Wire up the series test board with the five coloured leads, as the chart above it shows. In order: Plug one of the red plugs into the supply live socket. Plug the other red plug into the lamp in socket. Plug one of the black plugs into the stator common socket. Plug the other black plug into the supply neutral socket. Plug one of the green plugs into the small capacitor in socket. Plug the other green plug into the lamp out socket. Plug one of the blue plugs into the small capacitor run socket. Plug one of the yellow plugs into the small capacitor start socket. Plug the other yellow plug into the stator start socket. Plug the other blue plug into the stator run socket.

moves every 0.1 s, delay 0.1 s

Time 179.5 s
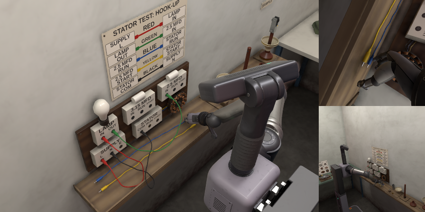C544 R540792527517562577402515510045t513500603i511579602m505536563r492534556e605707475

R498484500499503500500t500509492i501489495
R495486499499508502500t501510497i501489498
R494492499498512503500t501511499i501488500e494501502
R492497499497514504500t501511500i500495500e488503505
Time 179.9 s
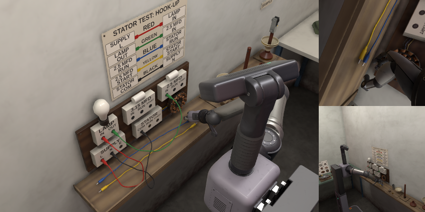C544 R540789527520563575402515513024t513514591i513563592m505536563r492534556e606706475

R493501499497514504500i501495500
R492502499497514504500
R493502499497514504500t500496499i501494498
R492502499497514504500t501507495i503485493m500500498r500500498
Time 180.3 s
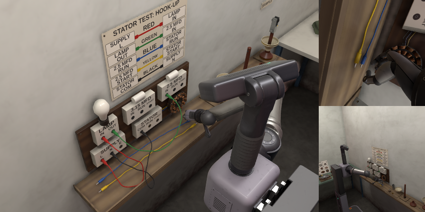C544 R538789527529567568405511530009t514524591i515555592m505536562r492534556e601706477

R493503499497515504500t500501499i500499500m501500500r499500500
R493503500497515504500t501512496i501491496m500500499r500500499
R493503500497514504500t500498502i498508504m500500501r500500501
R493502499498513504500
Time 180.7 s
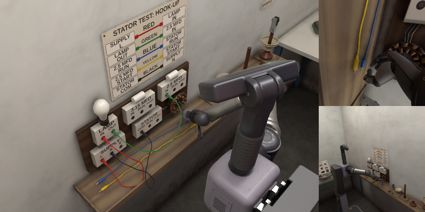C544 R536790526536571561411508544002t515528589i516548589m505536562r491534555e596706479

R495502499498510503500
R496501499499508502500
hold
R499499499500502501500
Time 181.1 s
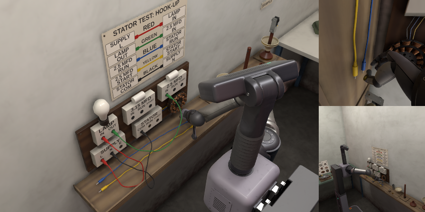C544 R534791526541574553417506556008t515525590i515554592m505536562r492534556e591707480

R500499499
hold
hold
hold
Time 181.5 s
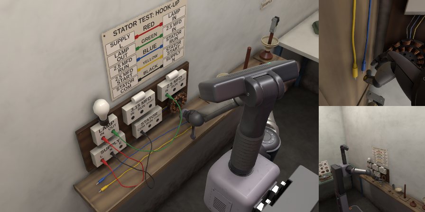C544 R534791526541574553418505557008t515525590i515554592m505536562r492534556e591707480

R499500500500502500500i500499500
R499501501499505500500
R497503503499510500500
R496506504498514500500
R496509504498514500500
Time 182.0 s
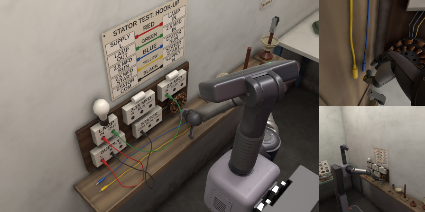C544 R534792527546575548424506564008t515525590i515554592m505536562r492534556e588708480

R497511503499511500500
R498511503
R497509502500503499500e491510500
R497506502e494507500
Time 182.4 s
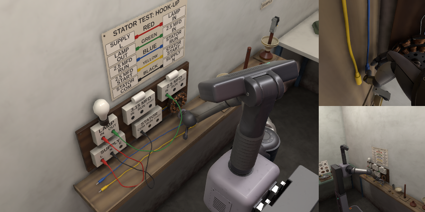C544 R533796528550575542430507571008t515525590i515554592m505536562r492534556e583709481

R498504500
hold
R500500499
Ri500501500
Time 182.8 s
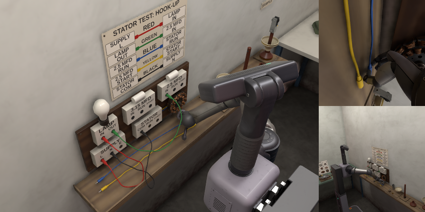C544 R532797529551575542431507572008t515525590i515553592m505536562r492534556e581711481

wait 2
Rt500505500i500495500
hold
R500500499t500504500
Rt500499500
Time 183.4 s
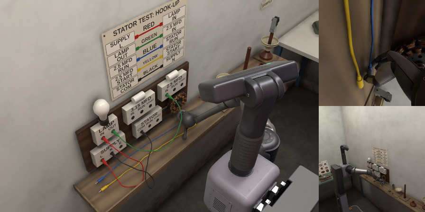C544 R532797529551575542431507572003t514528591i515551592m505536562r492534556e581711481

Rt501501498i501496498m500500499r500500499
Rt501507496i502491495m500500497r500500497
Rt501511494i502489494
Rt501509496i501492496m500500497
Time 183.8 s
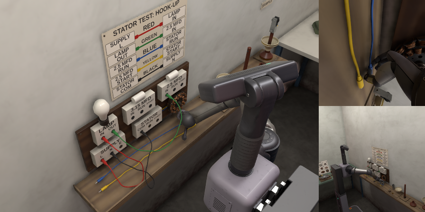C544 R533797529551575542431507572002t515528590i516549591m505536561r492534555e581711481

Rt501508496i501493497m500500497r500500498
Rt501503498i501497499r500500498
Rm500500497r500500498
Rr500500498
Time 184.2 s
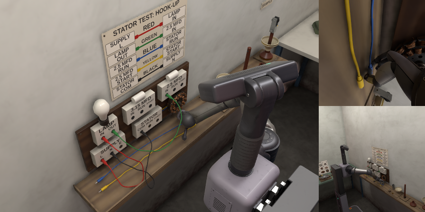C544 R533797529551575542431507572002t515528590i515549591m505536557r492534551e581711481

Rt500505498i500496498m500500497r500500498
Rt501506497i501494497r500500498
Rt500505498i500496498r500501498
Rt500504498i500497498m500501499
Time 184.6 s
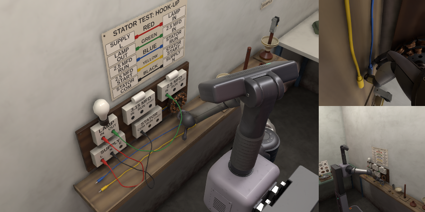C544 R533797529551575542431507572002t515528590i515549591m505536554r492534549e581711481

Rm500501499r500501499
R499500499t501505498i501495498r500501499e492493501
Re486485501
Rt501506498i501494498r500501499e479479501
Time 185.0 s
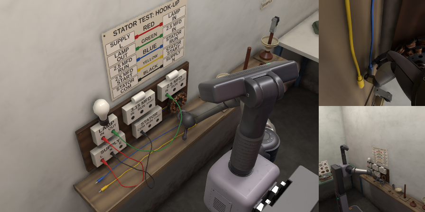C544 R533797529551575542431507572003t515528590i515549591m505537553r492535547e579709481

R499500499500500500500t501508497i501493497e475478501
Rt501506498i501495498
R500500499t501508497i501494497
Rt501509496i501492497
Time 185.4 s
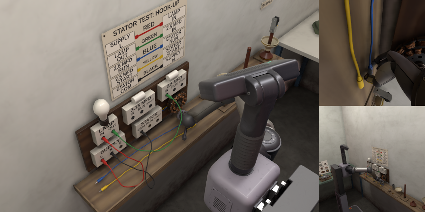C544 R532797529551575542431507572003t515528590i515548591m505537553r492536547e574704481

Rt502510495i502491496e452470491
Rt502512494i502490495e441467488
R501499500t502513494i502489494e442470486
R502497502e466483489
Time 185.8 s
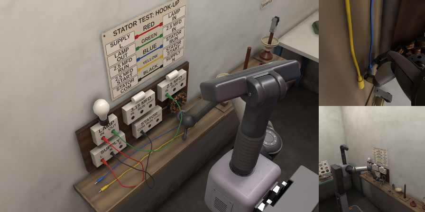C544 R532797528550575542430507571002t515528590i516548591m505537553r492536547e559696478

R505494504e486488494
R509489505
R517482512
R527475520t502507496i497492495
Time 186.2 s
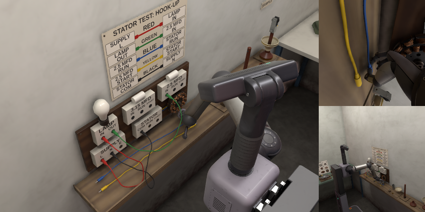C544 R534796530551575542431507572001t514529590i520548592m505537553r492536547e556693477

R537470527t502504498i497495497
R542466531
R543462532i501495498
R541456532t502507496i501494497e534473495
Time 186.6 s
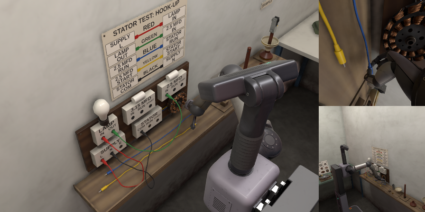C544 R544787538551575542431507572002t515528590i516548591m505537553r492536547e565685478

R540453532t502508496i501493496
R540452533t501510495i501492495
R541455535t501511495i501491495
R542460538t501512494i502490494
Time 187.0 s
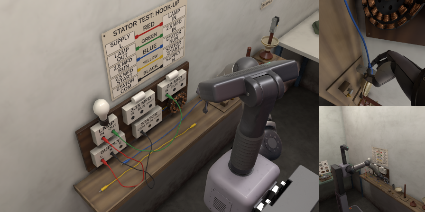C544 R560770551551575542430507572002t516528590i515548591m505537553r492536547e576675475

R544466541t501513493i502489494
R545472543t501514493i502488494
R544477541i500488493
R538482536
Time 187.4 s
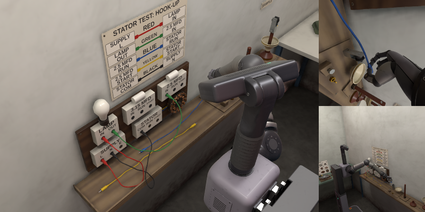C544 R575759565551575542431507572001t515530590i519548592m505537553r492536547e578675475

R530486528t503512494i499487492
R521490519
R512493511t504510495i499489493
R506496504t504506497i501493496
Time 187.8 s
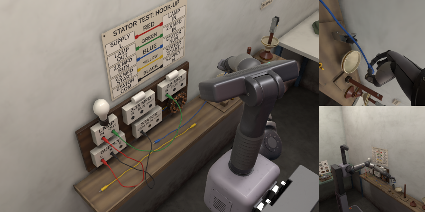C544 R584755574551575542431507572001t514530590i516548592m505537553r492536547e578680477

Rt502505497i500494496
hold
Ri500494497
hold
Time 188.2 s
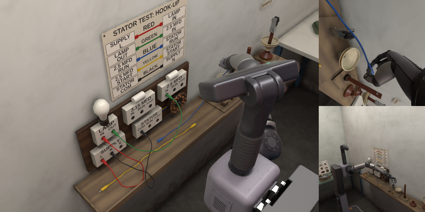C544 R586754576551575542431507572002t516528590i515548592m505537553r492536547e578681477

hold
hold
hold
R497498496499498500500t500507497i501494497
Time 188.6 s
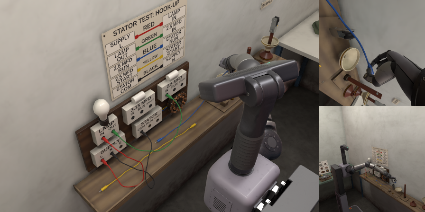C544 R586754576551575542431507572002t516528590i516548592m505537553r492536547e578681477

R493496491497495501500t500508496i501493496
R487494482494489501500
R481491474491484501500
R475489466488478502500e512474487
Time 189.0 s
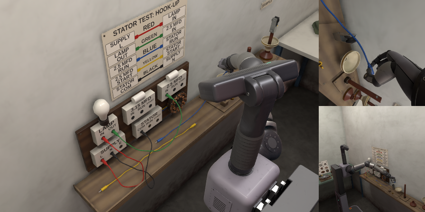C544 R582753571546578543424511564002t516528590i515548592m505537553r492536547e581676476

R471487460487474502500
R468486456487471502500t501510495i502491495
R466486455488470502500t501512494i502490494
R465487454489469502500t501513493i502488493
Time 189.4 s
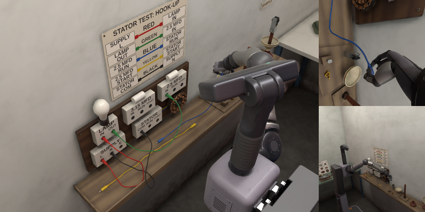C544 R573750560533584543409516539002t516528590i516548592m505537553r492536547e584669472

R463488454490468503500t501515492i502487492
R460489454492468503500t501516491i503485490
R457490453493467503500t502516491e503488491
R454491452494467502500
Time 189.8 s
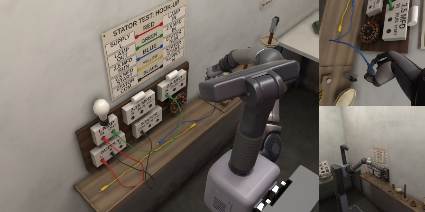C544 R558746542512590542401515497001t516529590i516548592m505537553r492536547e589662466

R451492452495467502500
R449493451496467503500
R448495452497467503500
R448496456499468503500
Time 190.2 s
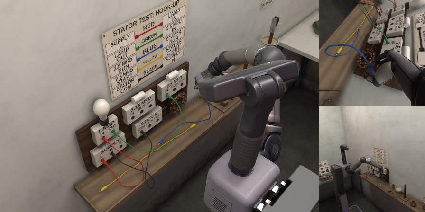C544 R541744526493592539410511459001t516529590i515548591m505537553r492536547e587659464

R449497463500469503500t501514492i503486491
R455498477500474502500t500510495i502490494m500501499e480507508
R463500491500479502500t500508496i502492496e477511511
R474501500500486501500t500510495i502491494e481512510
